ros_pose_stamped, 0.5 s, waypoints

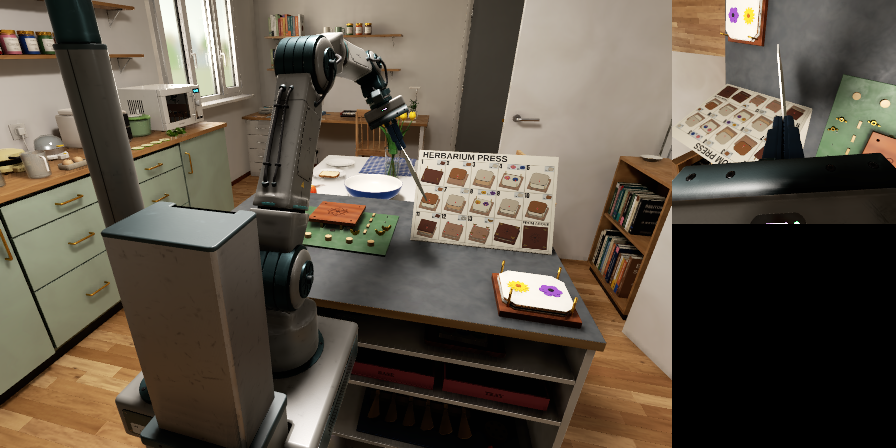R 592 -147 327, -3 -48 -88, -26 85 -46, 1. Base. Camera -451 -258 560, 87 25 -42, 27 -96 -1
pose: {position: {x: 0.5923, y: -0.1465, z: 0.3269}, orientation: {x: 0.122, y: -0.961, z: 0.242, w: 0.044}}
gripper: {position: 0.0007}
base: {forward: 0.0000, left: 0.0000, turn_left: 0.000}

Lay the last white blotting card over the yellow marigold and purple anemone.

pose: {position: {x: 0.5325, y: -0.2531, z: 0.2856}, orientation: {x: -0.060, y: -0.908, z: 0.400, w: 0.111}}
gripper: {position: 0.0000}
